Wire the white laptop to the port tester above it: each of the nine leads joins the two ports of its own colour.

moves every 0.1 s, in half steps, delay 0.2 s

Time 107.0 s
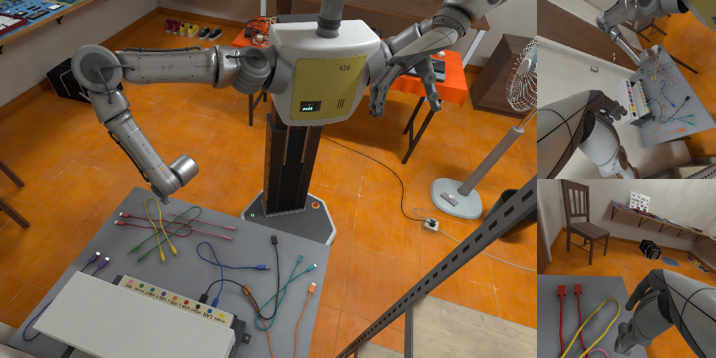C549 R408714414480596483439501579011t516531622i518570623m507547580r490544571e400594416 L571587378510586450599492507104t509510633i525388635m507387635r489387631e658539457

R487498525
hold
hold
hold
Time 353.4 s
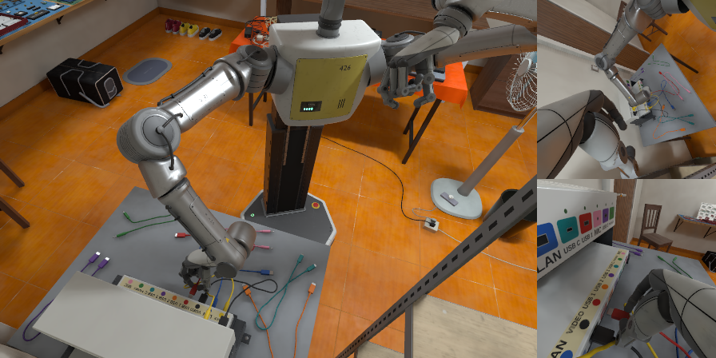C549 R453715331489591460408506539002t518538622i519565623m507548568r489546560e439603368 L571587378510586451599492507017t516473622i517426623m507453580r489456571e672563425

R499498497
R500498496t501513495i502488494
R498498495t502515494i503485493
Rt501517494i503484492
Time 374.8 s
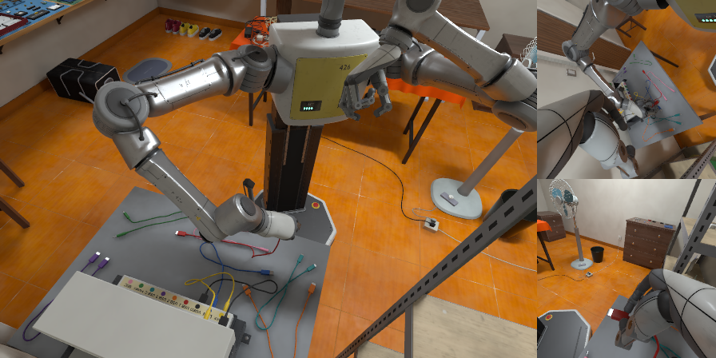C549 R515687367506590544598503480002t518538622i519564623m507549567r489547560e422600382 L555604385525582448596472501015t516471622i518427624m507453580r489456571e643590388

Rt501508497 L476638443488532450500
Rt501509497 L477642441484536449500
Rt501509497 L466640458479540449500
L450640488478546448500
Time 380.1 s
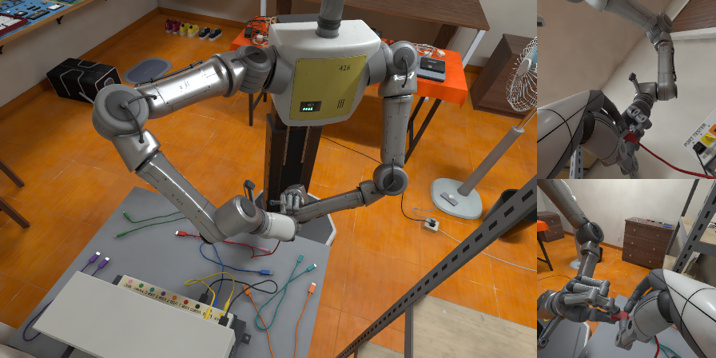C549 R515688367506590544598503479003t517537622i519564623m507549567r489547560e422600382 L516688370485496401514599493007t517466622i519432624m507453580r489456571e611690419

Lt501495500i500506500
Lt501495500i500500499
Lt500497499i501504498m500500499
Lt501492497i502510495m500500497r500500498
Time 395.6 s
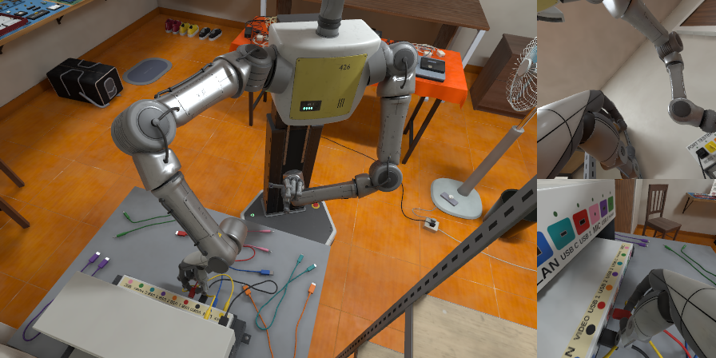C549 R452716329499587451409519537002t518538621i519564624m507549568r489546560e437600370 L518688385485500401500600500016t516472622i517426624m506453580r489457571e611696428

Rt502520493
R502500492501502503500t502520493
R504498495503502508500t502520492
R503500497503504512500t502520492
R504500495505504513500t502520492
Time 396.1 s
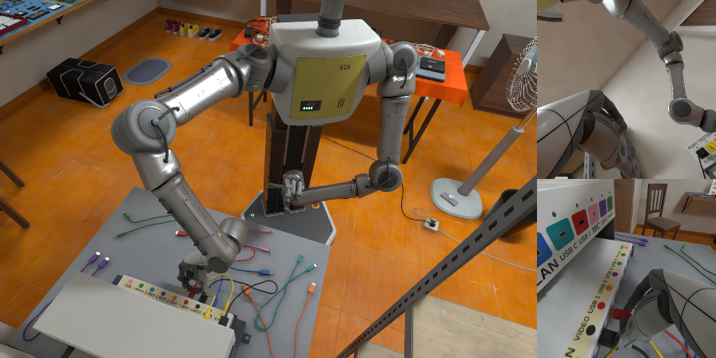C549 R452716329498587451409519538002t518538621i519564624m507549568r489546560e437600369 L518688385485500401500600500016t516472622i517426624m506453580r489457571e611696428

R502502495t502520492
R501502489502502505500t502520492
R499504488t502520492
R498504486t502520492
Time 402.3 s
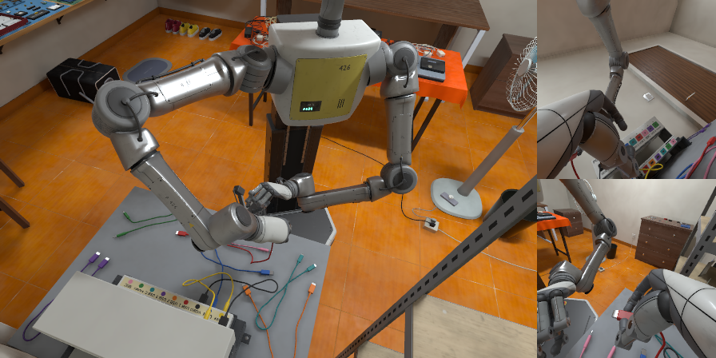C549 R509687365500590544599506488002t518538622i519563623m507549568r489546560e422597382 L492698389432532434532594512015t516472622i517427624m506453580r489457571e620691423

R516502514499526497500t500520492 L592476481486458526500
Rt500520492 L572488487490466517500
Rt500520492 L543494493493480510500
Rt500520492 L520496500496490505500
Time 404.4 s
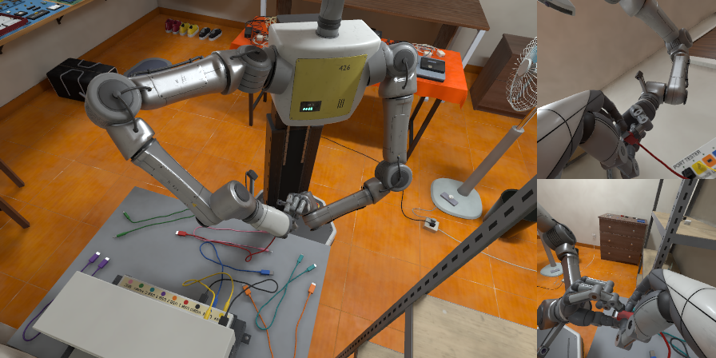C549 R515688369517590540589503455002t518537622i519563623m507549568r489546560e417596387 L516688370460490409500599489015t516472622i518427624m506453580r489457571e618695429

Rt499520491 Lt501495500i500505500
Rt499520491 Lt501495500i500505500
Rt499520491 Lt501495500i500505500
Rt499520492 Lt501496500i501506500
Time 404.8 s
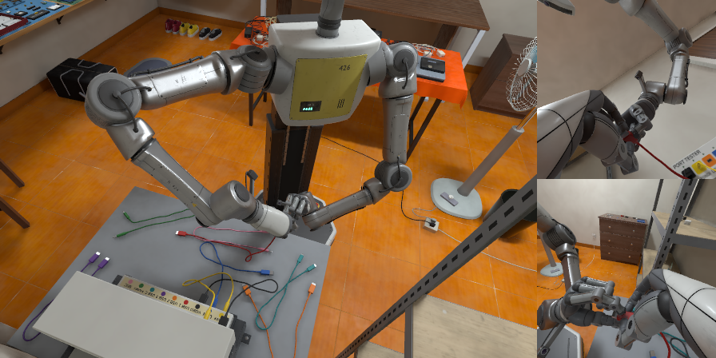C549 R515688369517590540589503455002t518537622i519563623m507549568r489546560e417596387 L516688370460490409500599489006t517465622i519433624m506453580r489457571e618695428

Rt499520492 Lt501496500i501506499
Rt498520492 Lt501496500i500501499
Rt498520491 Lt500499500i500502499
Rt499518493i504481490 Lt500495498i501508497m500500499r500500499
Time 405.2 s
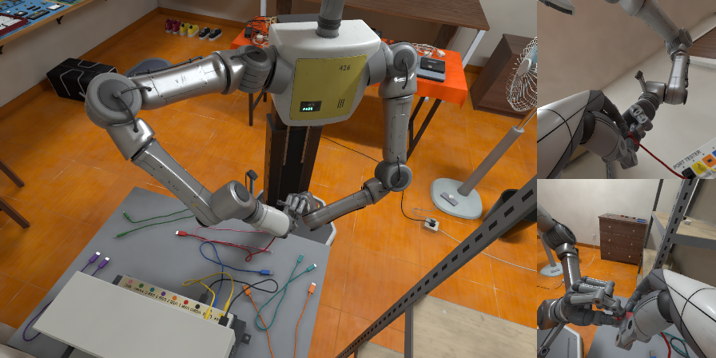C549 R515689369517590540589503455002t518537622i519563623m507549568r489546560e417596387 L516688370460490409500599489000t518460622i519438625m506453580r489457571e618695428

Rt499508497i502491496 Lt501491496i502513494m501500496r500500497
Rt500499500i500499500 Lt501488495i503515492
Ri500501500 Lt501488495m500500497r500500497
Lt501487495m500500497r500500497
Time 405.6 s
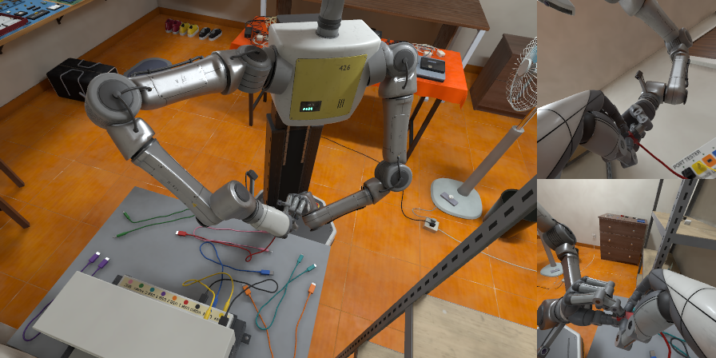C549 R515689369517590540589503455003t517536622i519563624m507549568r489546560e417596387 L516688370460490409500599489000t518459622i519439624m507453577r489457569e618695428

Rt500501499 Lt501487495i500513493m500500497r500500497
Rt500500499i500502499 Lt501488495m500500497r500500497
Rt499496499i499507499m500499502r500499502 Lt501488495m500500497r500499497
Rt499494500i499508500m500499506r500499505
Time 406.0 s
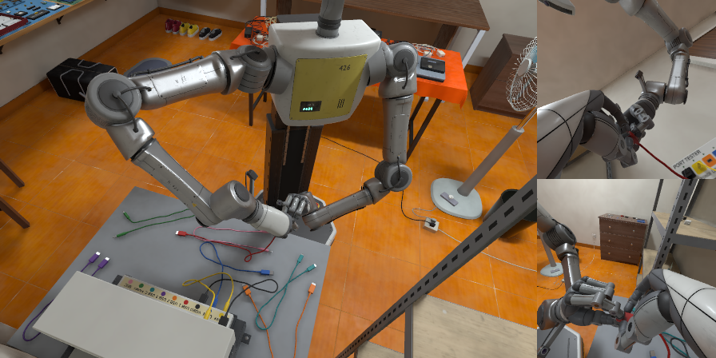C549 R515688369517590540589503455006t517534622i519565624m507549568r489546560e417596387 L516688370460490409500599489000t518459621i522440624m507453573r489457566e618695428

Ri499505501m500498508r500498508 Lt501488495m500500497r500499497
Rt500499501m500499508r500498507
Rm500500506r500499505
Rt500501500r500500503 Lm500499498r500499499
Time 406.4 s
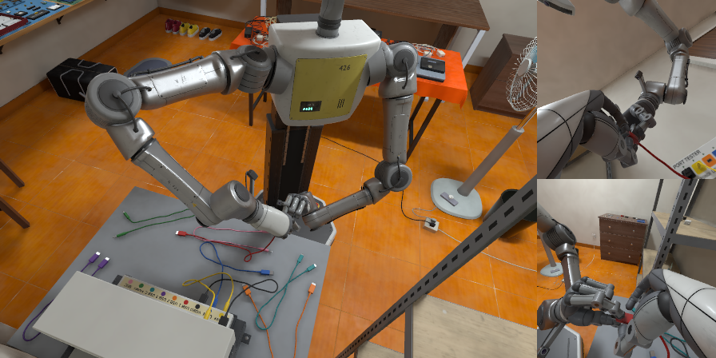C549 R515688369517590540589503455015t516528622i518572624m507547575r489544567e417596387 L516688370460490409500599489000t518459621i521440624m507453570r489455562e618695428

R500496500r500500502 L501496503509500500500
R498494495m500500501 L501496503521500498500
R497492492 L503496503520500500500
R498492490
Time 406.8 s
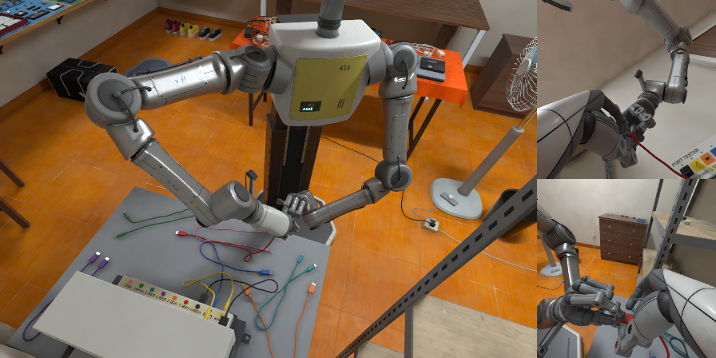C549 R515688369517590540589503455014t516529622i518572624m507547579r489544571e417596387 L515688370460494408500600494000t518459621i521440624m507452568r489454561e618695429

R498492490
R498492490
R498494495
R501496498
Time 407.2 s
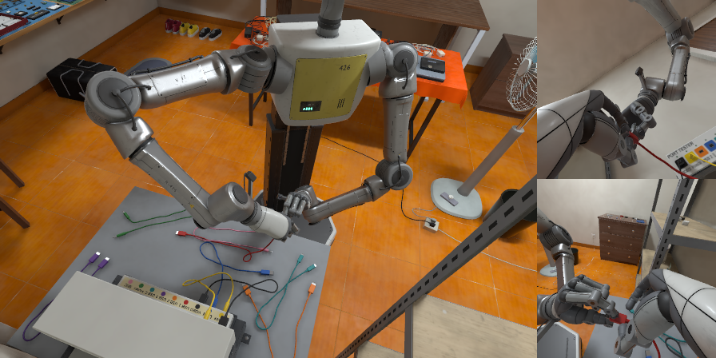C549 R514687367517590540589503455014t516529622i518572624m507547580r489543571e417596387 L516688370460500408500600500000t518459621i521440624m507452568r489454561e620696431

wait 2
R501498503
Rt500499502i500502503
Rt498491508i499513509
Rt495476512i498527511
Rt494468508i499533506
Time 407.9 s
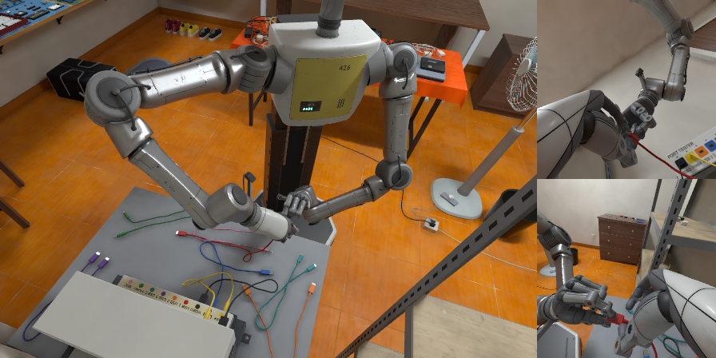C549 R514687366517590540589503455014t516529623i517573625m507547580r489543571e417596388 L516688370460500408500600500000t518459621i521440624m507452568r489454561e620696431

Rt495473502i500520501
Ri501511498
Rt499493499 Lt503487495m500499500r500499499
hold
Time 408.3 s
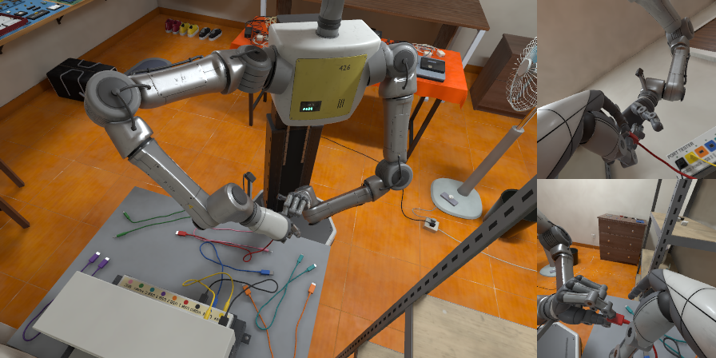C549 R514687366517590540589503455064t510497634i516608635m507547580r489543571e417596388 L516688370460500408500600500000t518459621i521440624m507452568r489454561e620696431

Ri500501500
Rt500499500
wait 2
Rt500502501i500493502
R501498503t501505501i500490501 Lt504487495
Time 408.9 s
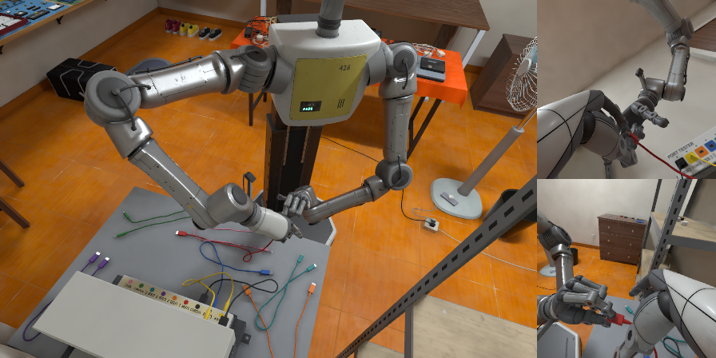C549 R514687366517590540589503455074t509490633i516613634m507547580r489543571e417596388 L516688370460500408500600500000t518459621i521440624m507451568r489453560e620696431

Rt501508501i500488501 Lt504487495
Rt502509500i500490500 Lt504487495
Rt502510500i500490500 Lt504487495
Rt502509500i500490500 Lt504487495
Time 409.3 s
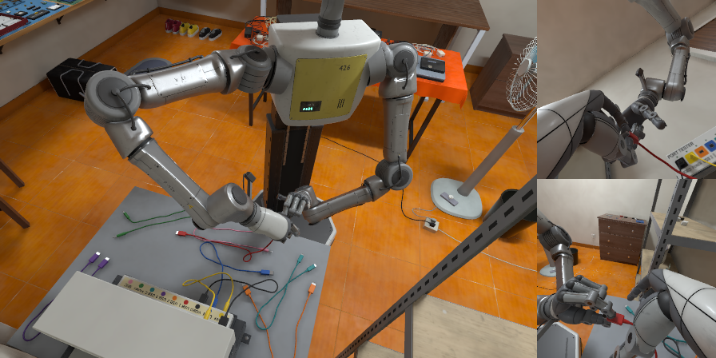C549 R513687366517590540589503455060t510497634i516600636m507547580r489543571e417596388 L516688370460500408500600500000t518459621i521440624m507451568r489453560e620696431

Rt502509500i500490500 Lt504487495
Rt502510500i500490500 Lt504487495
Rt502510500i500489500 Lt504487495
Rt502510500i500489500 Lt504487495
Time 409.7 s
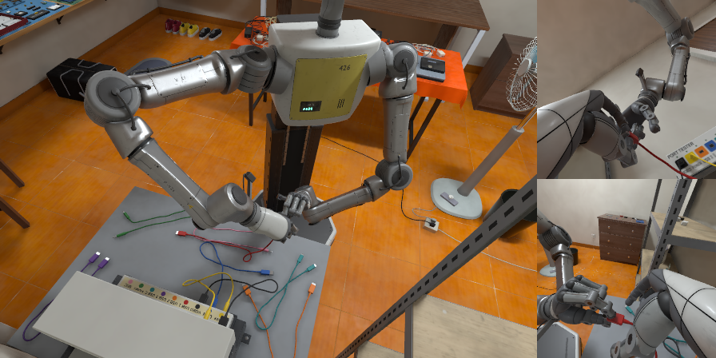C549 R513687366517590540589503455041t512509634i516587636m507547580r489543571e417596388 L516688370460500408500600500000t518459621i521440624m507451568r489453560e620696431

Rt502509500i500494500 Lt504487495i500513494
Rt501508500i500494500 Lt505487495
Rt501508500 Lt505487495i501512494
Rt500500499i500496499 Lt505487495
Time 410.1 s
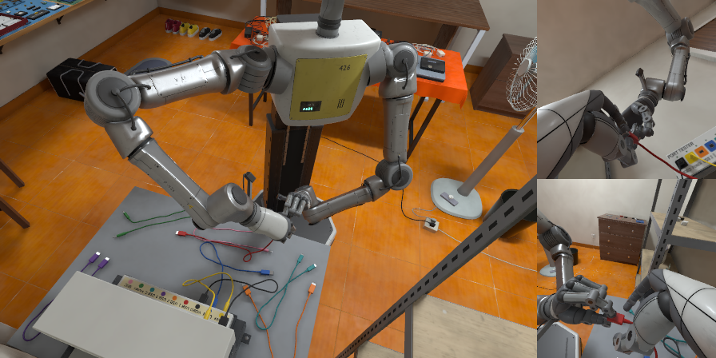C549 R513687366517590540589503455023t514521634i517576636m507547580r489543571e417596388 L516688370460500408500600500000t518459622i519439624m507451568r489453560e620696431

Rt500510498i501486497m500500498r500500498 Lt505487495
R502498505502502501500t500501500i499498500m500500501r500500501 Lt505487495
R501500507510502498500t500502501i499502501m500500501r500500501 Lt505487495
R500500509512500497500t500501501 Lt505487495
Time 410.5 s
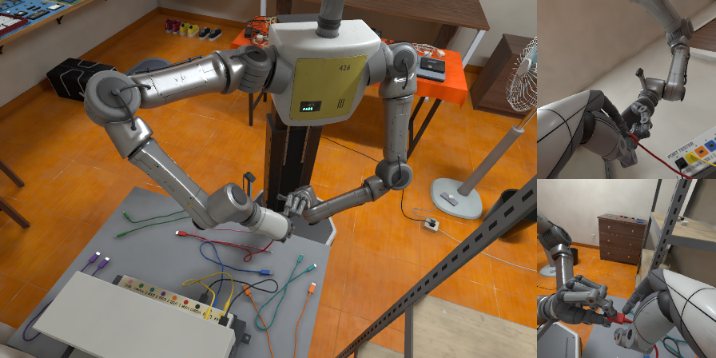C549 R513687366517590540589503455011t515529633i517565634m507547579r489543570e417596388 L516688370460500408500600500000t518459622i519439624m507451568r489453560e620696431

Rt500502500i500498499 Lt505487495
Rt500502500i500501500 Lt505487495
Ri500501500 Lt505487495
Lt505487494
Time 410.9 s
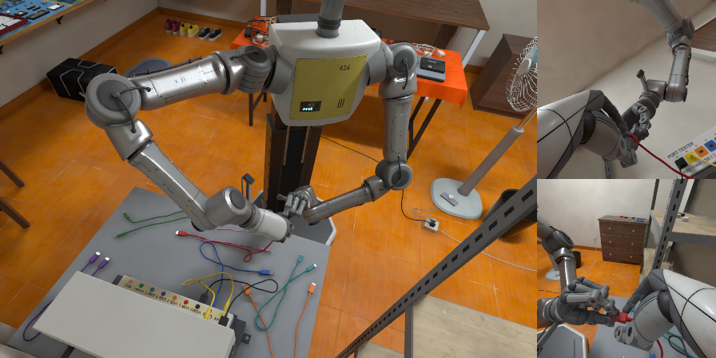C549 R513687367518587546589505455011t515530634i516568635m507547580r489543571e417597388 L516688370460500408500600500000t518459622i519439624m507451568r489453560e620696431

Lt505487494
Lt505487495
Rt500503500i500498500 Lt504487495
R504496502498500495500t501504500i500496500 Lt504487495
R504496502496500494500t500504500i500496500 Lt504487495
Rt501504500i501495500 Lt504487495
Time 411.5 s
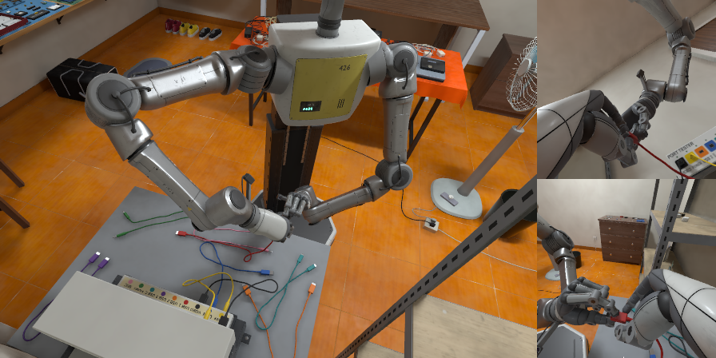C549 R513687367519587546589505455009t516532634i517568635m507547580r489543571e417597388 L516688370460500408500600500000t518459622i519439624m507451568r489453560e620696431

Rt501504500i501495500 Lt504487495
R503498503t500500499i500499500 Lt504487495
Rt501509497i501491497m500500498r500500499 Lt504487495
Rt502520493i503481492m500500496r500500497 Lt504487495
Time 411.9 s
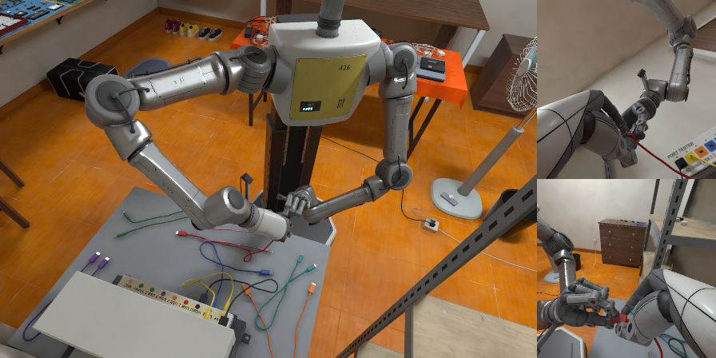C549 R514686367521587544589502455004t516535634i517565636m507547580r489543571e416598389 L516688370460500408500600500000t518459622i519439624m507451568r489453560e620696431

Rt503527490i505474488 Lt504487495
Rt503526489m500500497r500500497 Lt504487494
Rt503526489i505475488m500500497r500500497 Lt504487495
Rt503526489m500500497r500500497 Lt502493497i501507497
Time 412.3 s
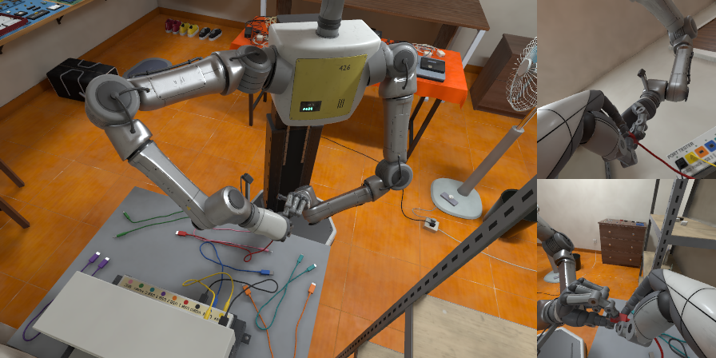C549 R514686367521587544589502455002t516537634i517563635m507547577r489544569e416598389 L516688370460500408500600500000t518459622i519439624m507451568r489453560e620696431

Rt503526490m500500497r500500497 Lt500499500i500501500
Rt503526490m500500497r500501497 Lt500501500i500499500
Rt503526490m500500497r500501497
Rt503526490m500500497r500501497 Lt500501500i500499500
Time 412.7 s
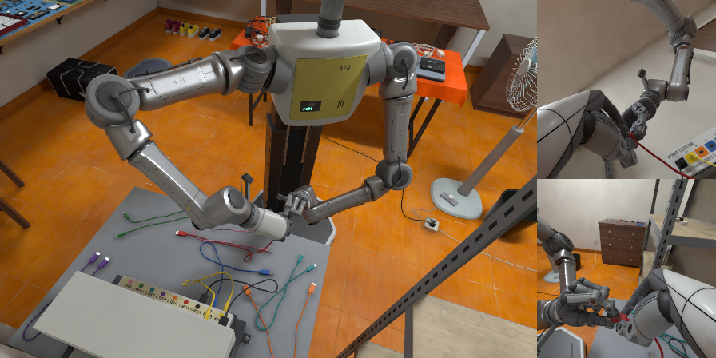C549 R514686367521587544589502455001t516537634i517563635m507547573r489544565e416598389 L516688370460500408500600500000t518460622i519438625m507451568r489453560e620696431

Rt503526489m500500497 Lt500501500i500499500
Rt503526489m500501497r500501498 Lt499504500i499496500
Rt503526489 Lt499508500i499491499m500501505r500502505
Rt503526490r500502499 Lt498510500i499490499m500502508r500503507
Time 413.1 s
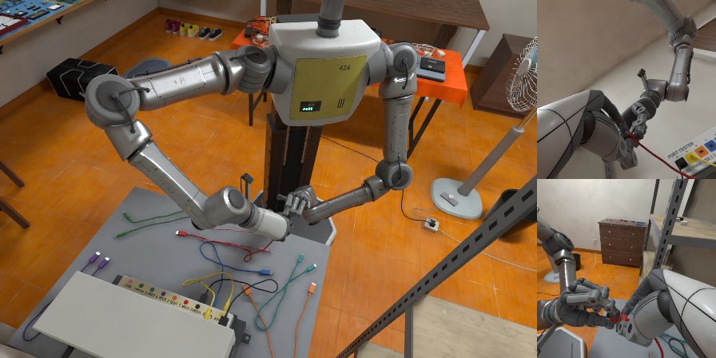C549 R514686367521587544589502455002t516537634i517563635m507547569r489545561e416598389 L516688370460500408500600500001t518461622i519436625m507451568r489453560e620696431

Rt502526490 Lm500502508r500503507
Rt502526490 Lm500500506r500501506
Rt502526489i505474488 Lm500500504r500500504
Rt503526489 Lm500500503r500500503
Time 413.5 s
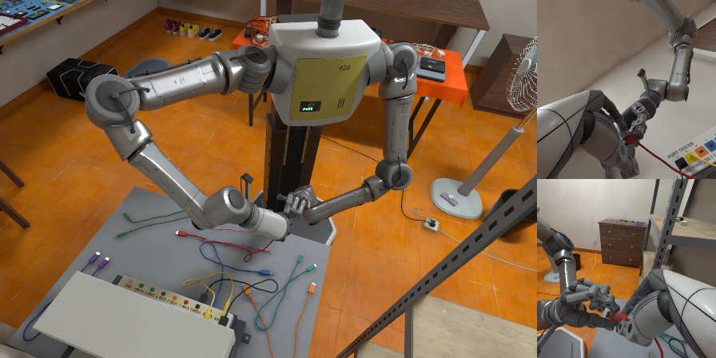C549 R514686367521587544589502455002t516537634i517563635m507548568r489547560e416598389 L516688370460500408500600500015t516471622i517426624m507453576r489457567e620696431

Rt503526489
Rt503526489 L504498506r500500501
Rt502526489 L506498511
Rt502526489 L512498523
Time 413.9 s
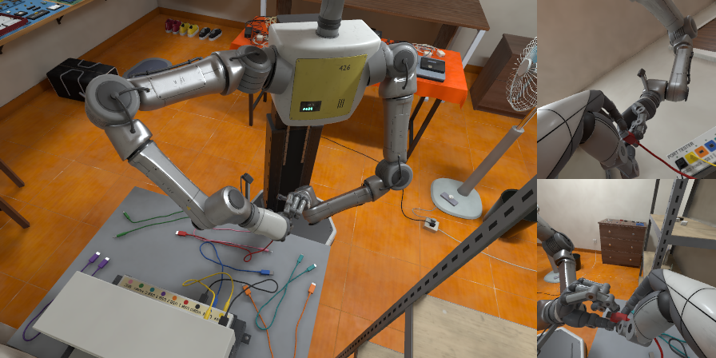C549 R514686367521587544589502455002t516537634i517563635m507548568r489547560e416598389 L516688370460500408500600500016t516472622i517426624m507453580r489457571e620696431

Rt502526489 L516498538
R498498499500496500500t502526489 L522498552
R493496497500484500500t502526489 L527500561
R483496490500466500500t502526489 L523498555
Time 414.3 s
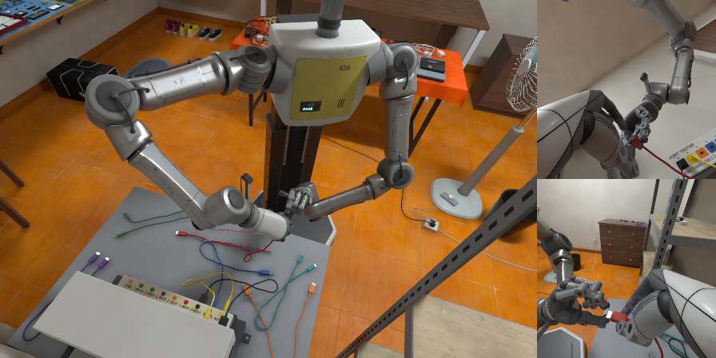C549 R514686367521587544589502455002t516537634i517563635m507548568r489547560e416598389 L518688376460500408500600500016t516472622i517426624m507453580r489457571e622697433

R473494481500448500500t502525489 L514500531
R465494475500436500500t502525489
R462494474502428501500t502526490
R461494475502426501500t502526490e562508442
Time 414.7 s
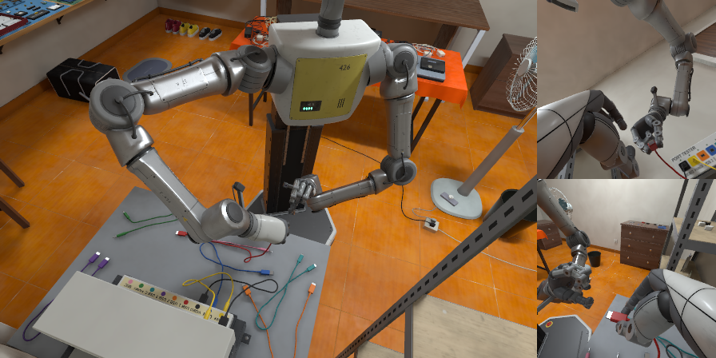C549 R509686364508587548598501481002t516537633i517563635m507548568r489547560e418600385 L522688384460500408500600500016t516472622i517426624m507453580r489457571e627698439

R462492476502424501500t502526490e565502444
R460492477499424502500t503526490
R459492479499426502500t503526489
R459492479501426503500t503526489
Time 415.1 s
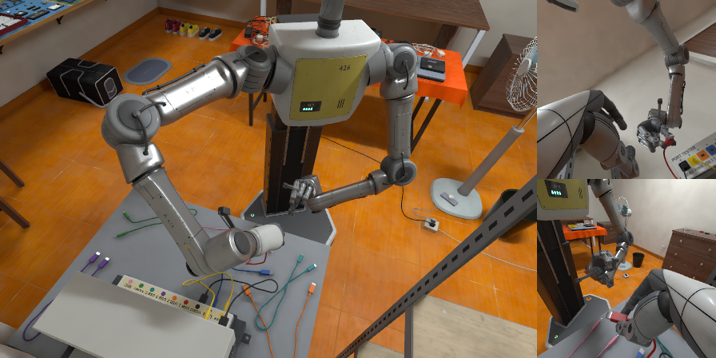C549 R499685358484587546595501532002t516537634i517563635m507548568r489547560e429601375 L522688384460500408500600500016t516472622i517426624m507453580r489457571e627698439

R459494479501424503500t503526489
R459494479499424502500t503526490 L501498503
R458492481499426502500t502526490
R457492483501426503500t502526490
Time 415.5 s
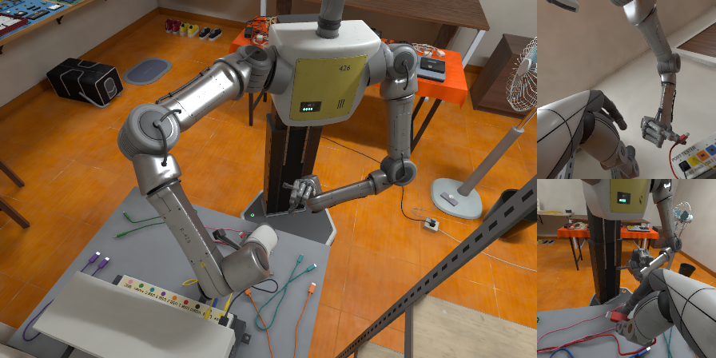C549 R489684353463587532566501575002t516537633i517563635m507548568r489547560e440601368 L522688384460500408500600500016t516472622i517426624m507453580r489457571e627698439

R456492482501424503500t503526489e541480482
R456494482499424502500t503526489e532472488
R456492482499424502500t503526489
R453492483499424502500t503526489
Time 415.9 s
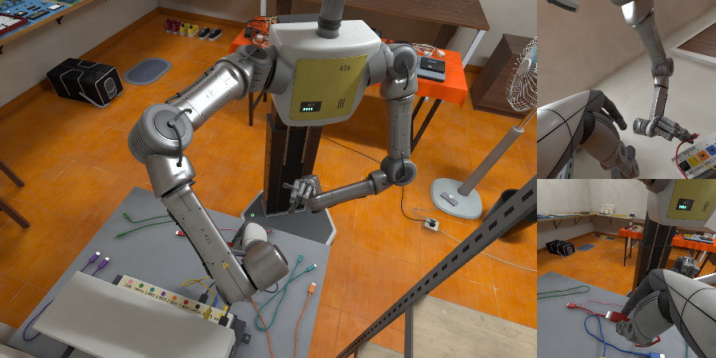C549 R480683348452587509520501598002t516537634i517563635m507548568r489547560e447598364 L522688384460500408500600500016t516472622i517426624m507453580r489457571e627698439

R451492482499426502500t502526489
R451494482499426502500t502526490
R451492482499424502500t502525490
R451492482499426502500t502526489
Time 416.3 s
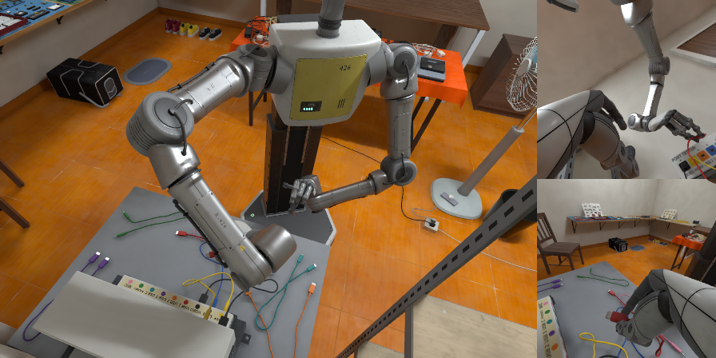C549 R470682342454587483468501595002t516537633i517563635m507548568r489547560e448592364 L522688384460500408500600500016t516472622i517426624m507453580r489457571e627698439

R450492479499426502500t503526489
R450508479499428502500t503526489e465470528
R452536480500430500500t502526489
R462570487500444500500t502526490
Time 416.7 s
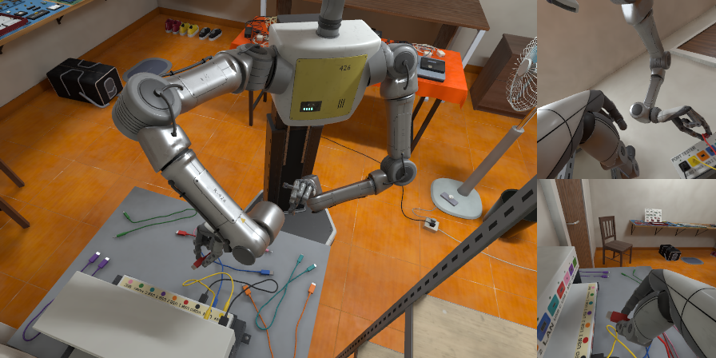C549 R460681337468587462425501566002t516537634i517563635m507548568r489547560e443586369 L522688384460500408500600500016t516472622i517426624m507453580r489457571e627698439

R478600494500468500500t502526490
R493610497t502526489
R500600496t503526489
R500576496t503526489
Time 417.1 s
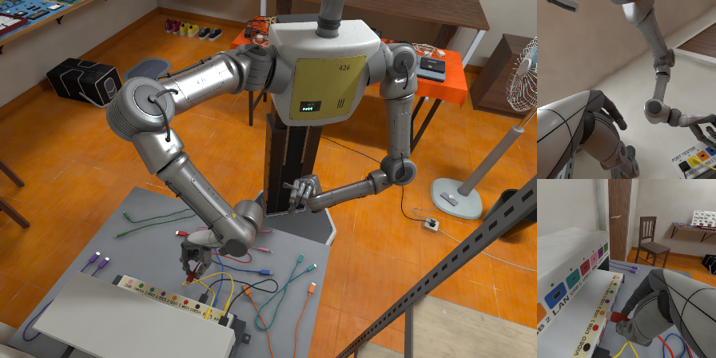C549 R453697333482587454408501539002t516537634i517563635m507548568r489547560e439589371 L522688384460500408500600500016t516472622i517426624m507453580r489457571e627698439

R499554497t503526489
R498532499t502526490
R500514500t502525490
Rt503527489i505473488
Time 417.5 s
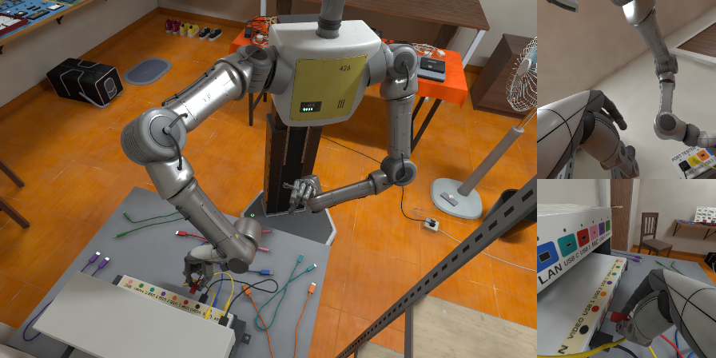C549 R453713332482587454408501539002t516537634i517563635m507548568r489547560e443601366 L522688384460500408500600500016t516472622i517426624m507453580r489457571e627698439

Rt503527489
Rt503527489
Rt503527489
Rt503529488i505471486
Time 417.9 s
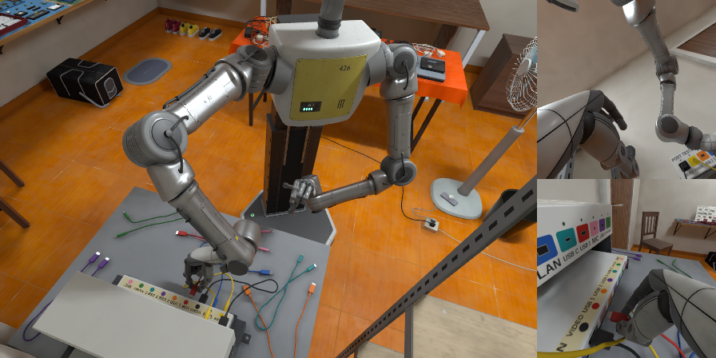C549 R453714332482587454408501539002t516538634i517563635m507548568r489547560e443603366 L522688384460500408500600500016t516472622i517426624m507453580r489457571e627698439

R500498500498498499500t503530487i506470485
R499498497496494498500t503530487i505469485
R497498497496496498500t503530487i505469485e503494499
R499496497t503530487e503496499
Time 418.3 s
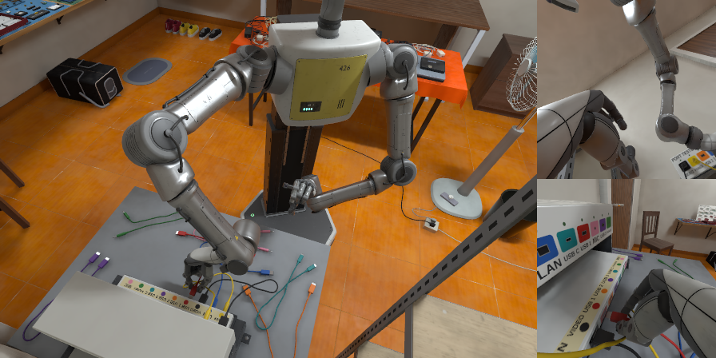C549 R453714331483587453407502538002t517538634i518563635m507548568r489547560e443603366 L522688384460500408500600500016t516472622i517426624m507453580r489457571e627698439

R502496496t503531487e503500497 Le501496494
R499498497t503531487
R499498497t504531487
R499498497t504531487
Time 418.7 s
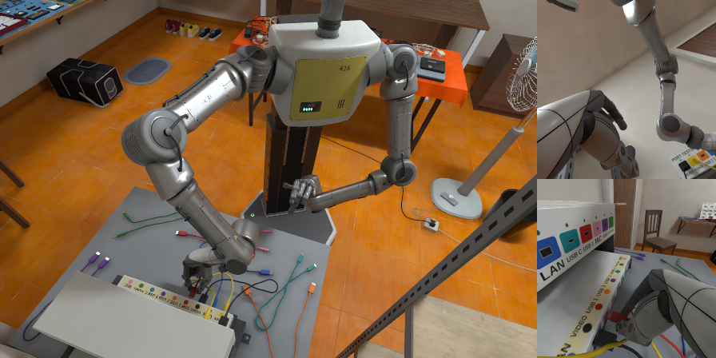C549 R453714330484586452407503537002t517538634i517563635m507548568r489547560e443602366 L522688384460500408500600500016t516472622i517426624m507453580r489457571e627698439

R500498496t504531487
Rt504531487
Rt504531486
Rt504531486
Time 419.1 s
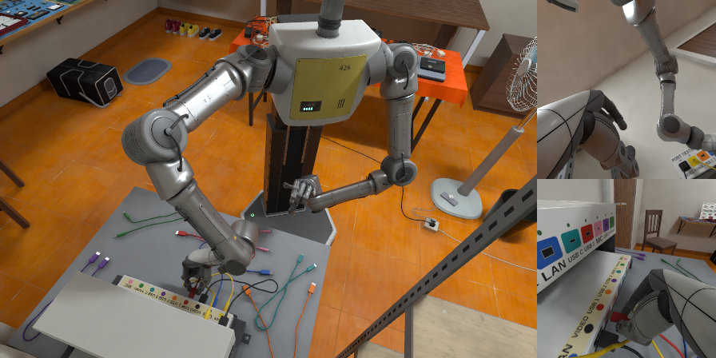C549 R452714330484587452407503536002t516538634i517563635m507548568r489547560e443602366 L522688384460500408500600500016t516472622i517426624m507453580r489457571e627698438

Rt504534484i507465482
Rt505541478i508459476
Rt506542477i509458475
Rt505542477
R501498498t505541477i509458474
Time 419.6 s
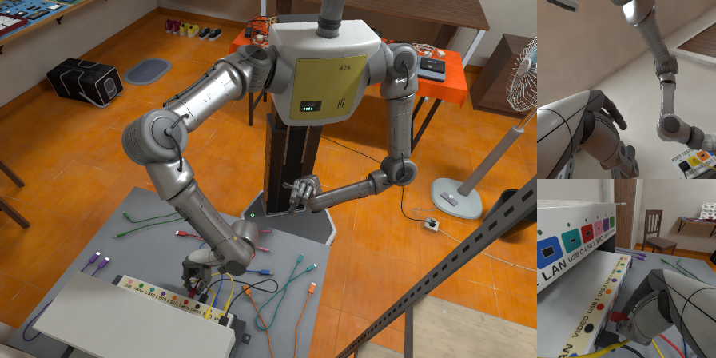C549 R452714330484587452407503536001t517539634i517564635m507548568r489547560e443602366 L522688384460500408500600500016t516472622i517426624m507453580r489457571e627698438

R500498496t505541478
R497498492t505541478i509457474
R496498489t505540478
R495498487t505540478
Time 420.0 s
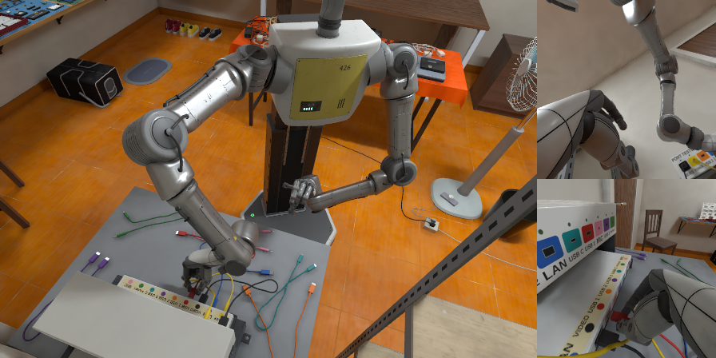C549 R452714329484587453407503536001t517539633i517564635m507548568r489547560e443602366 L522688384460500408500600500016t516472622i517426624m507453580r489457571e627698438

R497498488t505540478
Rt505540478
Rt505540478
Rt505540478
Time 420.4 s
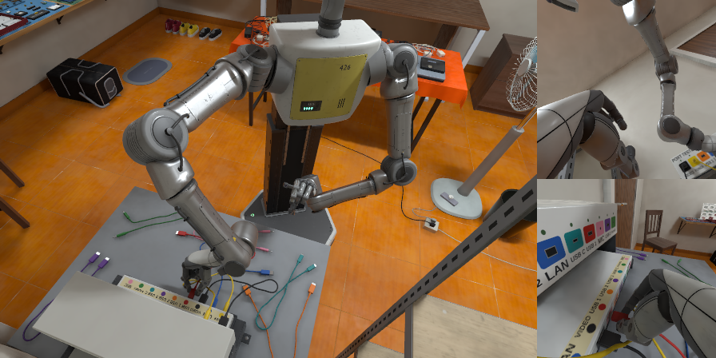C549 R452714329484587453407503536001t517539633i517564635m507548568r489547560e443602366 L522688384460500408500600500016t516472622i517426624m507453580r489457571e627698438

Rt505540478
R495500487t505540478
R494500484t505540478
R493498481t505541477i509457474
R493498481t505541477
R494500484t505541477
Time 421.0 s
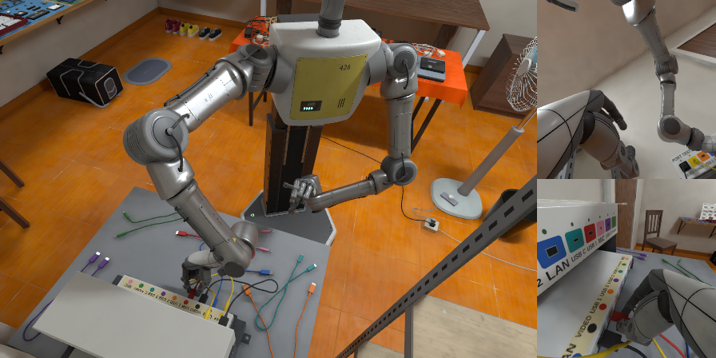C549 R452714328484587453407503536001t517539633i517564635m507548568r489547560e443602366 L522688384460500408500600500016t516472622i517426624m507453580r489457571e627698438

Rt505541478
R496500489t505540478
R498500495t505540478
R497500497t505540478
